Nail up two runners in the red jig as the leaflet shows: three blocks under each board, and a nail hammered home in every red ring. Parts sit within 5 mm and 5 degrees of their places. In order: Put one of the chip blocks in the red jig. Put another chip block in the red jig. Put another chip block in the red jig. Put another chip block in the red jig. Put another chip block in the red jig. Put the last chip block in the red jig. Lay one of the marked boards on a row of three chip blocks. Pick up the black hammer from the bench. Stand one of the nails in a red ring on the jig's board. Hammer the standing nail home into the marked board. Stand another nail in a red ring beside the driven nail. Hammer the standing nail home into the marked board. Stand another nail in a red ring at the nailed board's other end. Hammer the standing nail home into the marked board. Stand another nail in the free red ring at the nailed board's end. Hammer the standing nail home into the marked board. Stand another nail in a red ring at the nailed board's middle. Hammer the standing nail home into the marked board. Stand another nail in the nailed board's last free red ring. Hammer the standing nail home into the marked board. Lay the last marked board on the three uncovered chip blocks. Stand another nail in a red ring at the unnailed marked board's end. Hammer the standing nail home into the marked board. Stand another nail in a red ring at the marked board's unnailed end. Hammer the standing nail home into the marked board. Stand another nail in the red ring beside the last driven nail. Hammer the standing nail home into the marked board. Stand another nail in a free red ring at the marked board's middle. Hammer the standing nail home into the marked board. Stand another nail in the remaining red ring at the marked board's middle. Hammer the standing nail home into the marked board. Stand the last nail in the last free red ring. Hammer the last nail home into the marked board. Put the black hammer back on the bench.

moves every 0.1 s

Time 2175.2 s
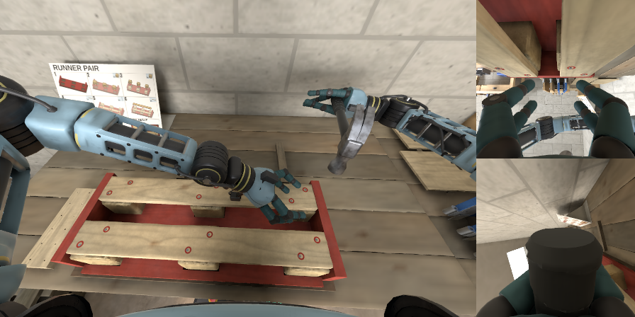C551 R555570370406498534490597477000t519522627i519532641m481514640r481490639e615557276 L531595298581559494508500600059t519538631i519462631m481462631r481538631e415536296 E500550

R484519500501501498500i500441480 L465501519502497521500
R485519500501501498500t501533463 L465502520502497522500
R486519500501500498500i500441481m500490498 L465502520502497522500
R486520500501500497500m500489497 L469502518501497519500
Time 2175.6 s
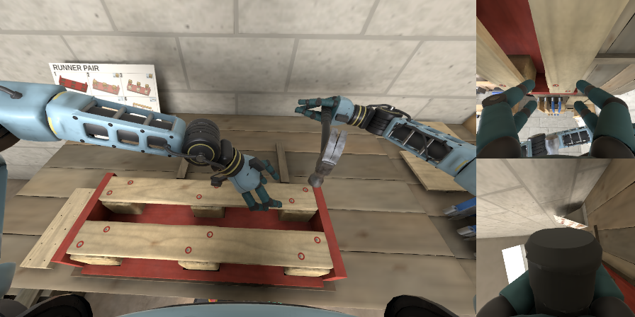C551 R551577371406498535492598483000t519522627i519531641m481513640r481490639e614560277 L520596304566575497504500600059t519538631i519462631m481462631r481538631e412530293 E500550

R485520500501500497500t500533463m500488497 L480501511501498513500
R485520500501501497500m500488497
R485519500501500498500i500441480m500489497 L497499500
R487516499500500498500i500441481
